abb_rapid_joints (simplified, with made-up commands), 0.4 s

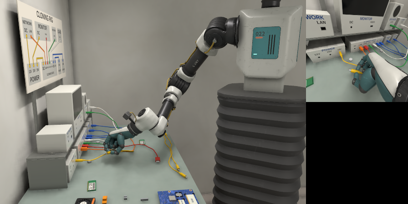R joints -33 40 98 -20 -61 145, 271 -553 39, 50 -15 -86, -18 -98 6, 1, tips 18 34 107, 19 55 108, 7 45 62, -10 43 56, -22 42 51. Torso joints 444. Base. Camera 1030 65 470, -86 -46 -21, -47 88 0
MoveAbsJ [-33.2,39.7,97.7,-20.3,-60.7,144.5], v10, fine, tool0;
g_MoveTo 0.6;
Set_thumb [17.6,34.4,106.6];
Set_index [18.8,55.1,108.1];
Set_middle [6.7,44.9,62.4];
Set_ring [-9.7,42.7,55.9];
Set_little [-21.9,41.8,50.9];
Set_torso [443.8];
Set_base [0.0,0.0,0.0];

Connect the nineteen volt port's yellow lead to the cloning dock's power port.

MoveAbsJ [-23.6,35.5,92.5,-20.2,-75.8,145.4], v100, fine, tool0;
g_MoveTo 0.1;
Set_thumb [17.6,40.4,103.6];
Set_index [19.8,49.4,105.3];
Set_middle [6.7,44.6,63.1];
Set_ring [-9.8,42.9,55.8];
Set_little [-21.6,41.8,50.9];
Set_base [0.1,0.0,0.0];
